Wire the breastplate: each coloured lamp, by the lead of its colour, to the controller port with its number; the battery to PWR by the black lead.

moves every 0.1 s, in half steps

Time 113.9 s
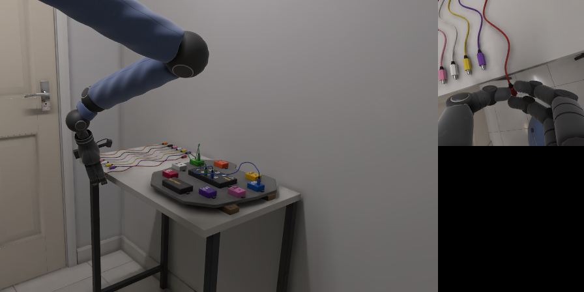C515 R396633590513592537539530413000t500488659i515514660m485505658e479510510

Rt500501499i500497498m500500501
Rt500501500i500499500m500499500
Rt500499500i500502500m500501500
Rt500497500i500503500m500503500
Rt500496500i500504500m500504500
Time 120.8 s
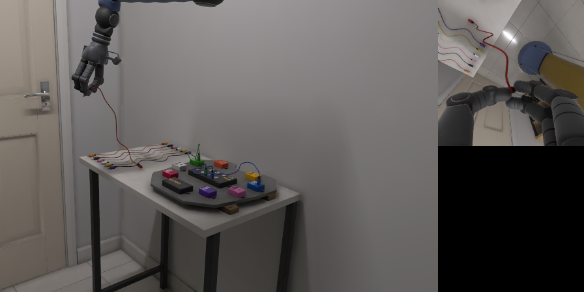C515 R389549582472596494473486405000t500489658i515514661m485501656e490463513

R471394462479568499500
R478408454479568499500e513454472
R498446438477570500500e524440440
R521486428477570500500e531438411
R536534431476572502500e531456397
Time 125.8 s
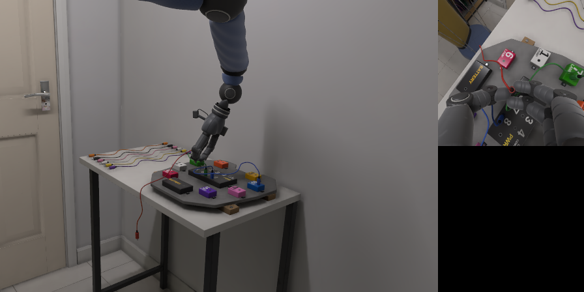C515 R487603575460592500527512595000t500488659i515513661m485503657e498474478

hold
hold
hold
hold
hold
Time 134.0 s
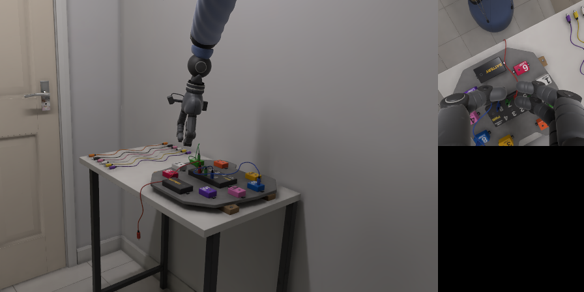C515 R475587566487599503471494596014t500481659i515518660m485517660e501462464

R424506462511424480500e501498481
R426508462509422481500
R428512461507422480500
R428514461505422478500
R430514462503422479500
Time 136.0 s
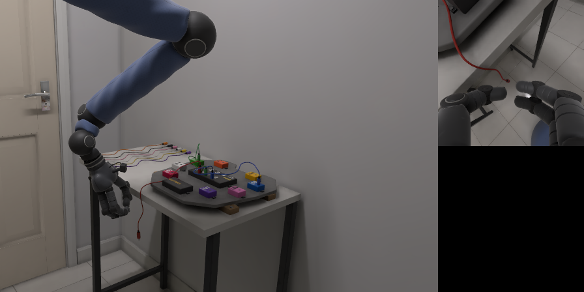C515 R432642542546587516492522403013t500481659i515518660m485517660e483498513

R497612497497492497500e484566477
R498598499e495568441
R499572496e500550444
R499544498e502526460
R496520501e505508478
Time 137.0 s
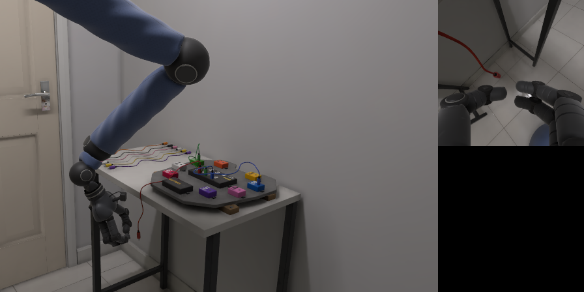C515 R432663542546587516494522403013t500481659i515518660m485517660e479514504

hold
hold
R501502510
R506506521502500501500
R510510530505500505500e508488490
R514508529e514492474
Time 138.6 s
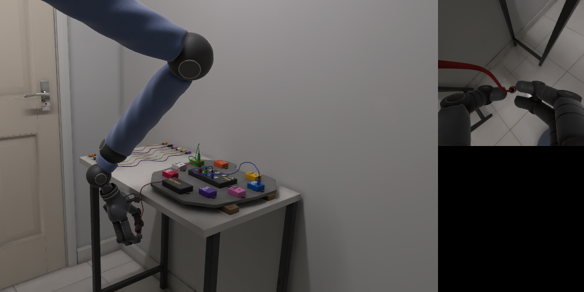C515 R440668551543588519493524403013t500481659i515517660m485517660e482511502

Rt500505500i500495500m500495500
Rm500495500
Rt500504500i500495500m500495500
Rt500499500i500501500m500495500
Ri500501500m500495500
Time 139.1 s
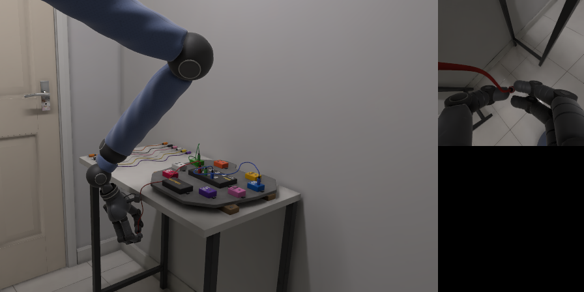C515 R440668552543588519493524403004t500485659i515514661m485510660e482511502

Rt500502498i500497498m500499499
Rt500509495i500491496m500496497
Rt500514491i500487493m500492494
Rt500514491i500487493m500491494
Rt500512493i500486493m500493496
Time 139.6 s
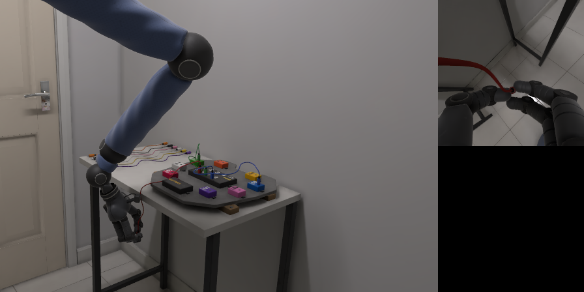C515 R440668552543588519493524403000t500489657i515513660m485502655e482511502

Ri500485492
Rt500512494
Rt500512493i500484492
hold
R495496497
R486486487
R474472478
R462444466
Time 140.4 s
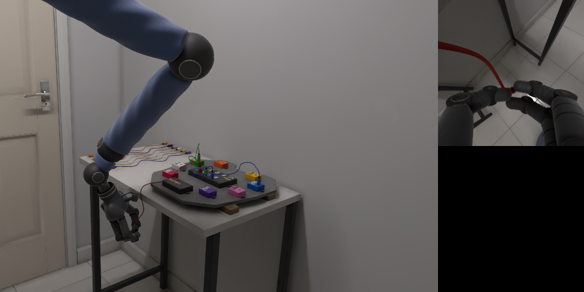C515 R438665549543588519493524403000t500489657i515514660m485502655e482511500

R457418464
R469392475500498500500e521472470
R485378490498494499500e525458479
R496372499496488499500e528442482
R500372500496482499500e530432480
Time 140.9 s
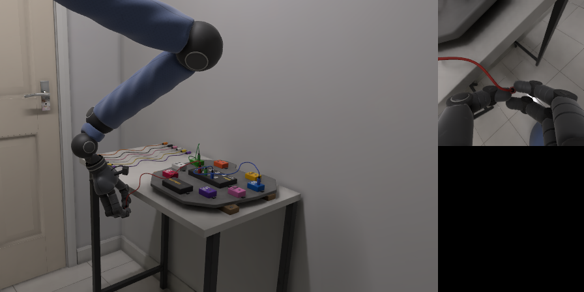C515 R432638544541589521497524403000t500490657i515514660m485502655e488502493

R503370505496478499500
R509372510493476498500
R517374516493474498500
R525376523493472498500
R532378527495470497500e530412426
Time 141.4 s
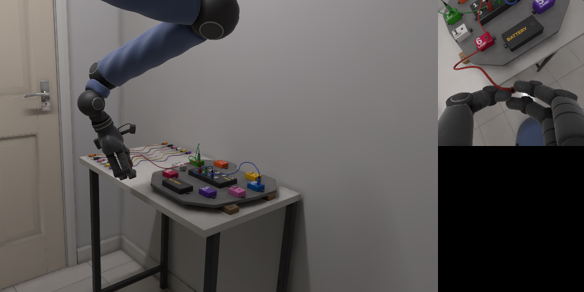C515 R436606547536590526519520404000t500490657i515514660m485502655e496482484

R539384531495470497500t500512494i500483491m500496498e528414416
R554398540497470497500e523426397
R572416545498472499500
R589446549498474499500
R597476555498474499500
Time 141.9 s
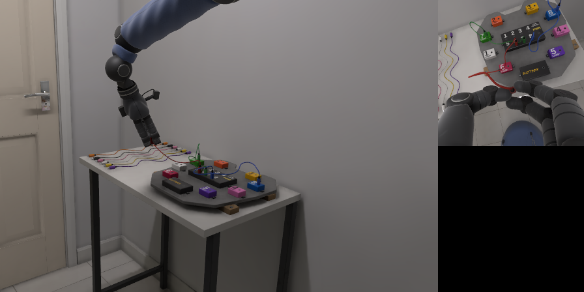C515 R453584558531590531544516411000t500490658i515514660m485502656e501465461

R577522558499478496500
R546562556501482498500e497516497
R516582545501488498500e497532519
R500582531e496536526
R491564515
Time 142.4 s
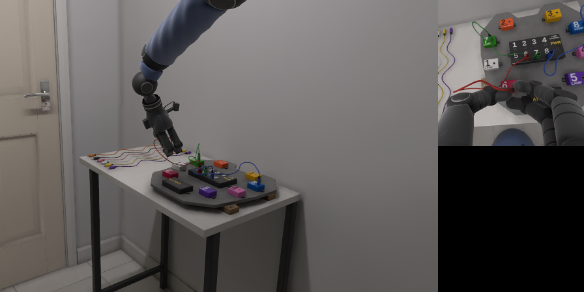C515 R464598571527590534556514418000t500490658i515514660m485502656e500470461

R493542506
R496520501
hold
Ri500482490
hold
R496498499
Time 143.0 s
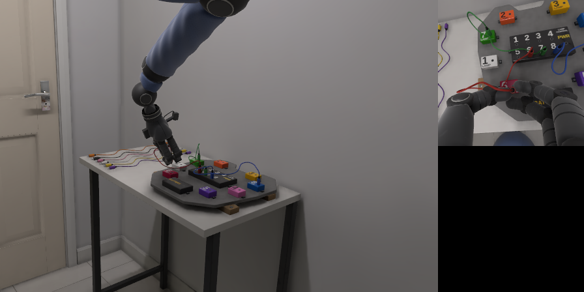C515 R464604572528590535556515418000t500490658i515514660m485502656e500472463

hold
hold
hold
hold
R499504504501502502500
R502514508
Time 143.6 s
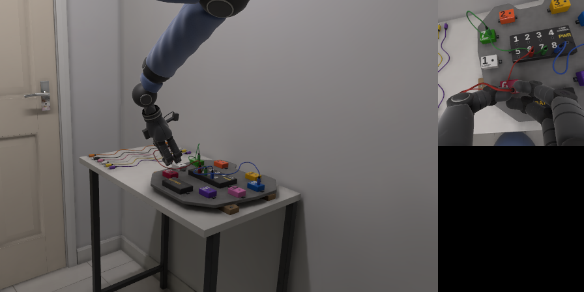C515 R464605572527590535555515418000t500490658i515514660m485502656e500473463

R503524510502504501500
R502528508
R499524502
R498516501
R498512499
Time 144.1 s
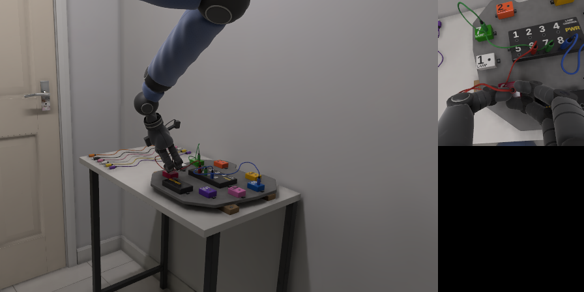C515 R465611574527590535554516417000t500490658i515514660m485502656e499476465

R498510499
R496508499
R498508499
R498508499t500511494i500481489
R498510499
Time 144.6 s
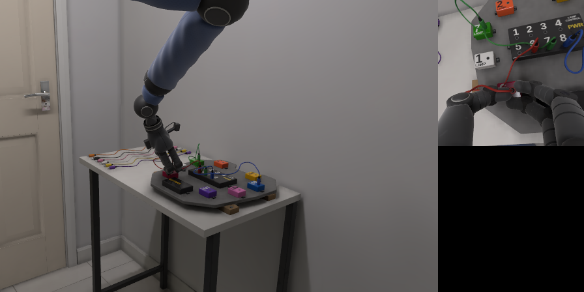C515 R465613574527589535554516417000t500490657i515514660m485502656e499477466

hold
R497506497
R497506497
hold
Rt500513493i500479488m500494496
R497508497t500519488i500475484m500489493
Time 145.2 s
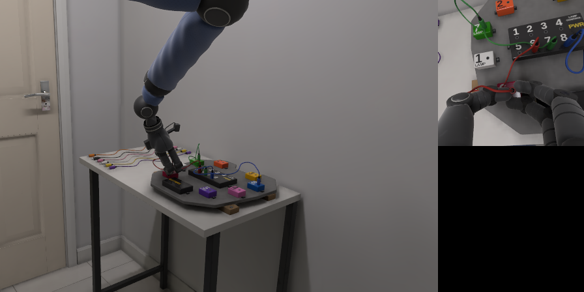C515 R465614574527589535554516417000t500490657i515513660m485501656e499477466

R498512499t500520487i500474483m500488492
R497514497
R497514495
R497514495t500522485i500477488
R497516495
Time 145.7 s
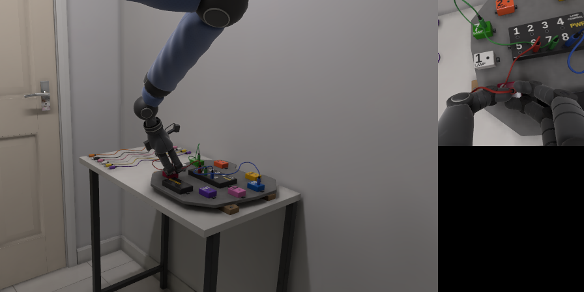C515 R465615574528589535554516417000t500490656i515513659m485500655e499478466

R497514495
hold
hold
R497514495493500506500
R498516492488500509500
R496518493486500510500
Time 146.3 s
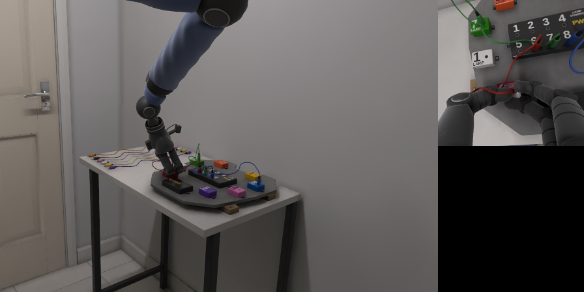C515 R465615574524592532553515417000t500490656i515513659m485499655e499478468

R496520491488500509500e499496521
R496522491489500507500e499500519
R495522489489500507500
hold
hold
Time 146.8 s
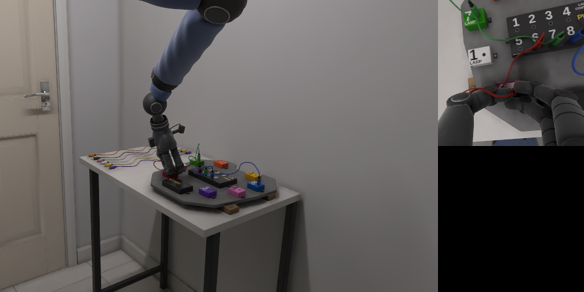C515 R465616574519595525552512416000t500490656i515513658m485499655e499476472

hold
R495524487500500500500
R492528486
R492532486500500500500
R492534486
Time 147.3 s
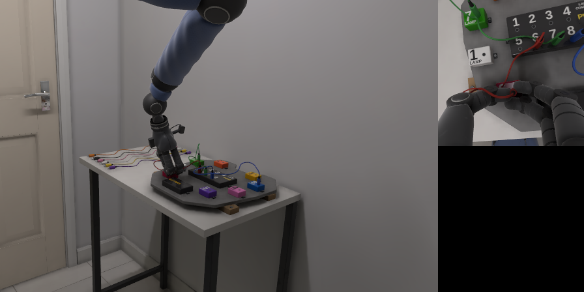C515 R465616574519595525553512416000t500491656i515513658m485499654e499476472

hold
hold
R496520491
R497506497
R498498499
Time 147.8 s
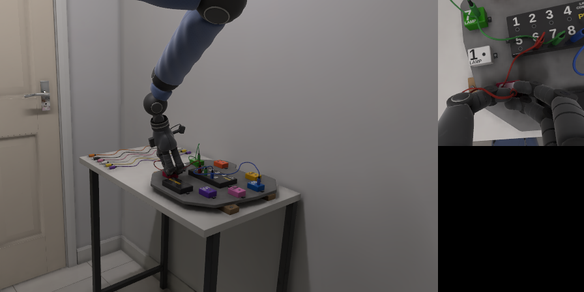C515 R465616574518595525553512416000t500491656i515513659m485499655e499476472

R498492499
R497492497
R497492497
Ri500475486
hold
hold
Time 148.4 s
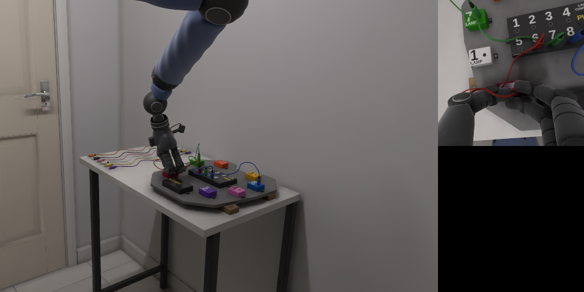C515 R465615574518595525553512416000t500492657i515514660m485500656e499476472

Rt500519486i500477487m500491494
Rt500508493i500487493m500501499
Rt500495500i500499498m500513503
Rt500490501i500503499m500517504
Rt500489502i500504499
Rm500510504
